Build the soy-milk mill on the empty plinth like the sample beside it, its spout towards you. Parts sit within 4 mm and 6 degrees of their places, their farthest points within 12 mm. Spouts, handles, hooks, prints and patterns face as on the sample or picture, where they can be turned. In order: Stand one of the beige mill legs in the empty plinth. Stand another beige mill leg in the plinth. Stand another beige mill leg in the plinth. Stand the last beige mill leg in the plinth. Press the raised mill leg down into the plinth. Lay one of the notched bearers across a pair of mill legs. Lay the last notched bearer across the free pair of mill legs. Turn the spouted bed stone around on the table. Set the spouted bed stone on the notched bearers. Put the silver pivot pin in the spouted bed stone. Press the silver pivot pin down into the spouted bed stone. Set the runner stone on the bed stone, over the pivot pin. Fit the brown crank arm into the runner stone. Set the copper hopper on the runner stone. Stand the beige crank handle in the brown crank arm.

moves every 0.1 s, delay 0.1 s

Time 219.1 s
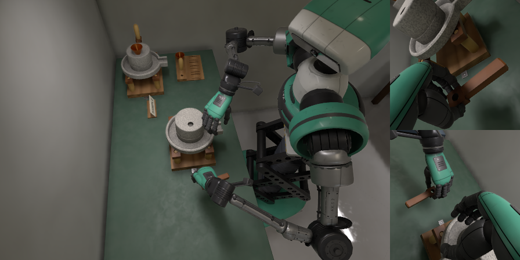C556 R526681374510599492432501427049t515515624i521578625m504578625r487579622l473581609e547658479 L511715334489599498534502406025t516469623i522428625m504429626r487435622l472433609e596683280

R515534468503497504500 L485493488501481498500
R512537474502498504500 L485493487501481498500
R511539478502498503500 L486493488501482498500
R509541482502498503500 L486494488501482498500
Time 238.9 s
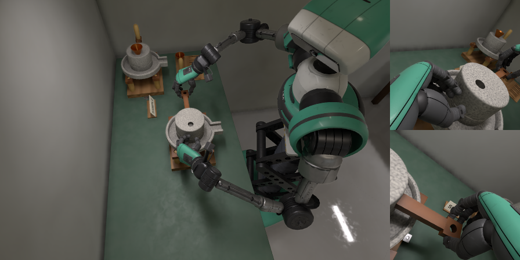C556 R490692431499600501400499492026t516527624i523567625m504569626r487561622l472563609e565661500 L498693372520547586597500477018t515471624i521439624m504436625r487435622l472433610e587704306

Ri502476491 Li501493502
Ri504477493 Li501492502
Rm501484494
R499500497i503476492m500485494 L500500502500499500500i501490502
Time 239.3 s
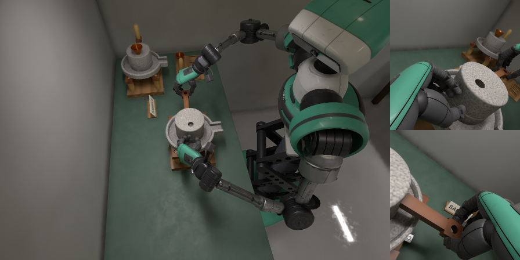C556 R490692430499600500400499491026t515527624i517567625m506567625r487561622l472563609e565661500 L498693372521547586597500477018t515471624i521439624m504436625r487435622l472433610e587704306

R499500496500499500500 L501500502500498500500
R498500494500498500500i502475490 L502500503500497500500i501488503
R497500493500498500500 L502500504500497500500
R497499492500498500500 Li501486503
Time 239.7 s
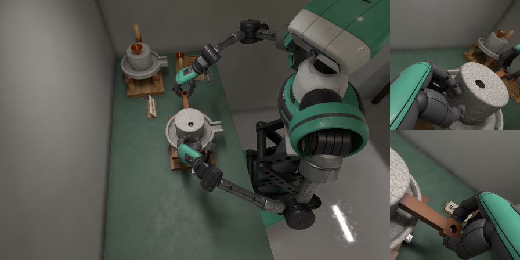C556 R490692430499600501400499491026t516527624i520567626m506568625r487561622l472563609e564661500 L498693372518548586598500480018t515471624i521440624m504436625r487435622l472433610e588704306

R498499491500497500500
L501500503501500500500i502484504
Li502483504
Li502482504
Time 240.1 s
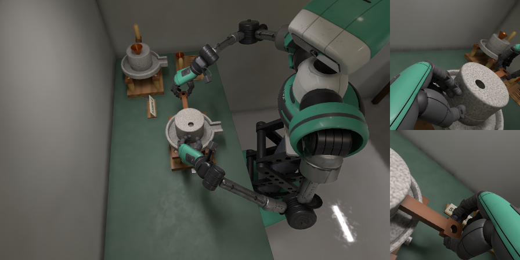C556 R488692429499600502401499488026t515527624i521567625m506568625r487561622l472563609e563661499 L499693372516548586598500482018t515471624i521440624m504436625r487435622l472433610e590705307

Li502482503
Li502482503
R501500493 L500500505
R500500491500499501500 L501500506500500500500i502482502
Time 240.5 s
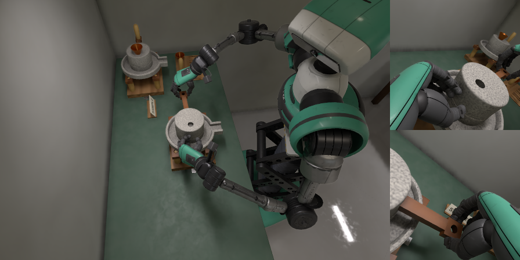C556 R488692429499600502401499488026t514527624i521567625m506568625r487561622l472563609e563661499 L499693372516547587598500482019t515471624i521438625m504436625r487435622l472433610e590705307

R500499490501499501500 L501500507500499500500
R501499489501499501500t512542479i499474490m499483493 L502500508500499500500i502482502
R501499490500499501500 L502500508500499500500
Rt515542479 Li503483503
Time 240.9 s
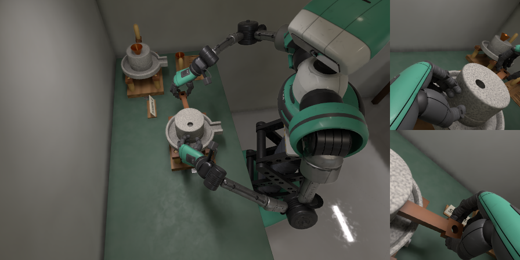C556 R487692428498600504401498488026t511527624i521567625m506569626r487561622l472563609e562661498 L498693372514548587599500484020t515471624i521436625m504436625r487435622l472433610e591705307

Rt509543479i500475491m499484495
R503500493499499500500 Li503483503
hold
hold
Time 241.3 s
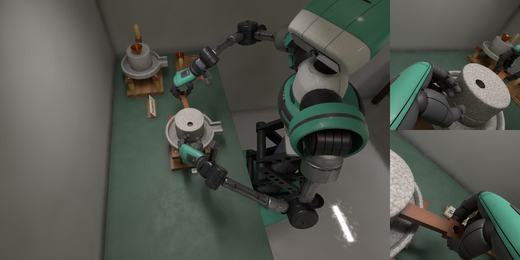C556 R487692427497600504401497488026t508528623i518567625m505570626r487561622l472563609e562661497 L499693372513548587599500485021t515471624i521435625m504436625r487435622l472433610e591705307

R503501494499500500500t513542480i502474490m500483493 L500500507500503500500
R503501494499501500500 L499500507500505500500
R504500494499502499500 L498500507501506500500
R504500493499502499500 L498500507501506500500i503485502
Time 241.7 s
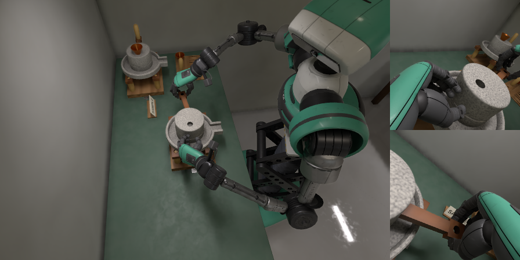C556 R488692427496600504401496489026t507528623i518567625m504570626r487561622l472563609e562662497 L498693372515548586599500483021t515471624i521435625m504436625r487435622l472433610e590705307

R504500493499502500500 L498500507500506500500
R504500493500502500500t515542479 L498500507500505500500
R504500493500502500500
R503499493499502499500 Li503484503
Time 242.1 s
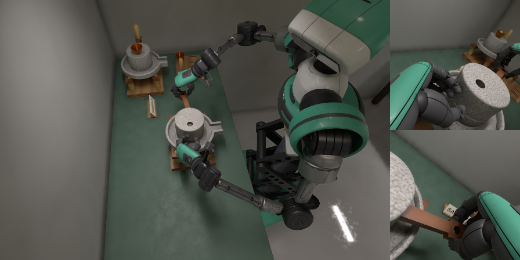C556 R488692427496600504400496494025t506528623i518567625m504570626r487561622l472563609e561662497 L497693372520548585597500477020t515471624i521436625m504436625r487435622l472433610e586704306

R504499492499503499500 Li503483503
R504499492499503500500t517542479m501482493
R504500492499502500500t514542480m501483494 Li504483503
R504500492499502500500
